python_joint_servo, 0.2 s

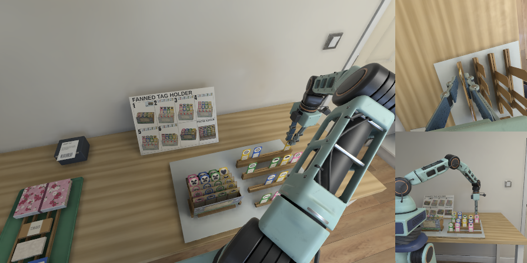R joints 61 59 25 69 -26 58 -122, 455 -458 142, 0 0 -100, -100 0 0, 20. Torso joints 444. Base. Head -15 45. Camera -2 114 783, 68 -18 -71, -26 -97 0
arm.servo_j([1.062, 1.021, 0.443, 1.201, -0.449, 1.011, -2.137])
arm.gripper.move(0.020)
torso.move(0.444)
base.move(0.000, 0.000, 0.000)
head.move(-0.263, 0.787)

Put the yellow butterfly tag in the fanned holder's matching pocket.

arm.gripper.move(0.000)
head.move(-0.261, 0.786)
